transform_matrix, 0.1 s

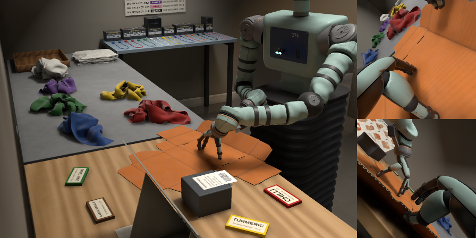R 371 -47 55, 64 0 -77, 77 0 64, 25, tips 12 20 104, 18 58 105, 3 58 105. L 520 9 13, 1 -3 -100, 0 100 -3, 81, tips 12 11 102, 18 -89 104, 3 -91 105. Base. Camera 1447 1009 686, -57 -74 -37, -79 62 -2
right matrix: -0.002 0.769 0.639 0.371 1.000 0.004 -0.002 -0.047 -0.004 0.639 -0.769 0.055; gripper: 0.025; thumb: 0.012 0.020 0.104; index: 0.018 0.058 0.105; middle: 0.003 0.058 0.105
left matrix: -1.000 0.004 0.007 0.520 0.004 1.000 -0.031 0.009 -0.008 -0.031 -0.999 0.013; gripper: 0.081; thumb: 0.012 0.011 0.102; index: 0.018 -0.089 0.104; middle: 0.003 -0.091 0.105
base: 0.000 0.000 0.000

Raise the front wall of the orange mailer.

right matrix: -0.001 0.769 0.640 0.388 1.000 0.004 -0.003 -0.047 -0.004 0.640 -0.769 0.069; gripper: 0.008; thumb: 0.013 0.029 0.103; middle: 0.004 0.057 0.105
left matrix: -1.000 0.004 0.000 0.520 0.004 1.000 -0.016 0.010 0.000 -0.016 -1.000 0.005; gripper: 0.073; thumb: 0.014 0.006 0.104; middle: 0.003 -0.089 0.106
